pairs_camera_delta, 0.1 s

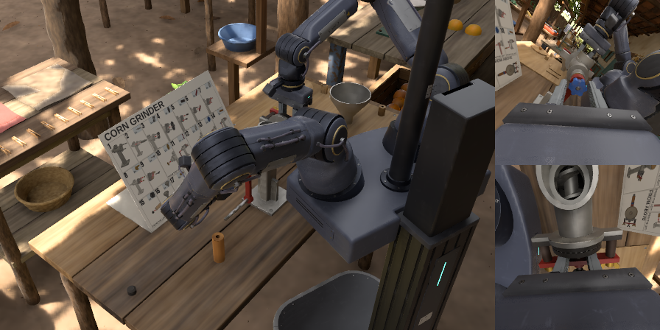R 114 -116 1445, 0 77 64, -78 -40 48, 30. L -15 -9 1325, 62 -51 60, 65 -8 -75, 41. Base. Camera 1856, -1 -77 -64

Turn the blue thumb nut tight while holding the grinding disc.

R: position x=+0 y=+0 z=+0 rotation rx=+0.1 ry=+0.1 rz=+0.0 grip=-30 | L: position x=+0 y=+0 z=+0 rotation rx=-18.5 ry=+15.0 rz=-17.4 | base forward=+0 left=+0 turn_left=+0.0
